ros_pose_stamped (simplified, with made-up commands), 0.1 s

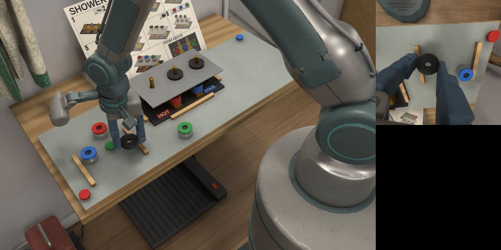R 457 284 71, 4 7 -100, 29 95 8, 46. Camera -152 469 773, 57 -38 -73, -58 -81 -4
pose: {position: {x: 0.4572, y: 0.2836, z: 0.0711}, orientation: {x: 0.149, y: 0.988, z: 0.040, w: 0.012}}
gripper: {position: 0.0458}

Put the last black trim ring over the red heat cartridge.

pose: {position: {x: 0.4760, y: 0.2462, z: 0.0954}, orientation: {x: -0.086, y: 0.995, z: 0.040, w: -0.002}}
gripper: {position: 0.0383}
